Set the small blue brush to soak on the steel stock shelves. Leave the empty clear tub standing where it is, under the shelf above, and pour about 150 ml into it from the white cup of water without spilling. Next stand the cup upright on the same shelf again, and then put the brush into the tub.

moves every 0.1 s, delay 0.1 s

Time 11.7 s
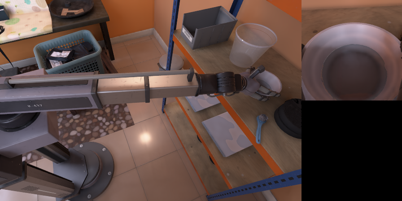C557 R619641362586540530533500406126t519425646i518574646m482561647r482443647e541616341

Rt499509503i500487504
hold
hold
R500499500
R500495500e499496501
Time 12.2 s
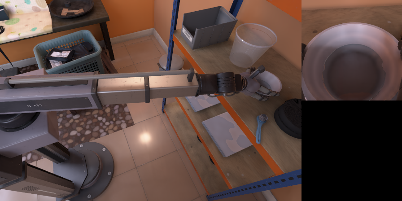C557 R619641362586540531533501406126t519426646i518571647m482559647r482445648e541616341

R500489500e500489501
R500482500e500483501
R500477500e499480501
R500473500e498478500
R500470500e498478500
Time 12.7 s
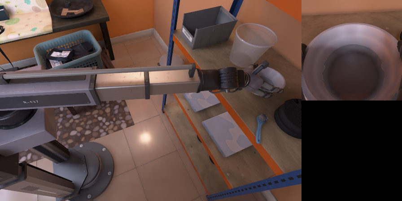C557 R619633362587540530533500406126t518427646i518571647m482559647r482445648e541607341

R500473500t500507503m500486502r500511501e499478500
R500475500e499479500
R500475500e499478501
R499475500e499479500
R499475500e499479500
